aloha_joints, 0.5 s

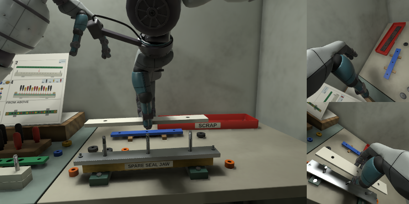R joints 141 31 -114 130 53 -56 79, 584 69 130, 3 1 -100, 81 58 2, 32, tips 22 29 153, 34 82 154, 9 82 154. L joints 79 45 -7 119 52 -115 28, 677 360 312, 0 0 -100, -100 0 0, 119, tips 21 14 152, 30 -130 154, 6 -130 154. Torso joints 360. Base. Camera 231 -173 242, 83 53 -17, 53 -85 -3
[1.383, 0.785, -0.120, 2.084, 0.902, -2.005, 0.483, 1.00, 0.021, 0.014, 0.152, 0.030, -0.130, 0.154, 0.006, -0.130, 0.154, 2.453, 0.547, -1.986, 2.268, 0.918, -0.971, 1.373, 0.27, 0.022, 0.029, 0.153, 0.034, 0.082, 0.154, 0.009, 0.082, 0.154, 0.360, 0.000, 0.000, 0.000]

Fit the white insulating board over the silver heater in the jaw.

[1.386, 0.784, -0.120, 2.085, 0.902, -2.006, 0.484, 1.00, 0.021, 0.013, 0.152, 0.030, -0.130, 0.154, 0.006, -0.130, 0.154, 2.447, 0.570, -1.988, 2.311, 0.895, -0.990, 1.392, 0.15, 0.023, 0.050, 0.147, 0.032, 0.072, 0.151, 0.009, 0.072, 0.150, 0.360, 0.000, 0.000, 0.000]
